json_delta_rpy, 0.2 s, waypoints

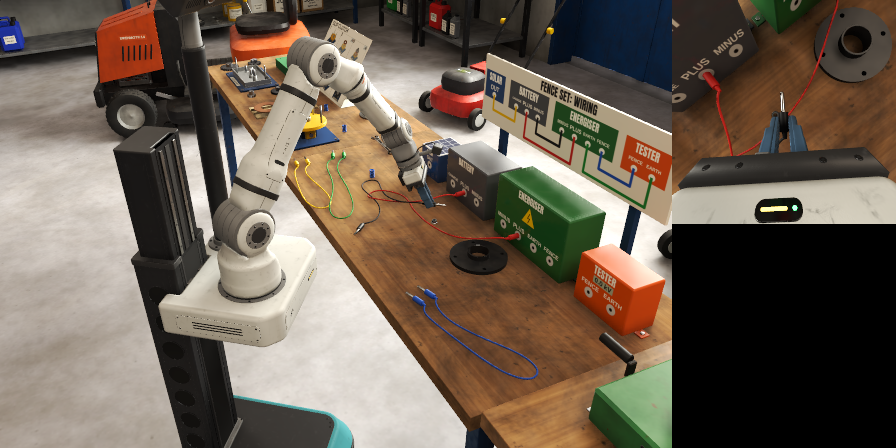R 430 424 929, 42 2 -91, 5 -100 1, 13. Base. Camera 608 -1095 1801, -24 82 -53, 96 26 -5

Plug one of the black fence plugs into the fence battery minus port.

{"arm": {"position": {"x": 24.9, "y": 7.1, "z": -5.2}, "rotation": {"roll": 0.0, "pitch": 0.0, "yaw": 14.0}, "grip": 0.00}, "base": {"forward": 0.2, "left": 0.0, "turn_left": 0.0}}
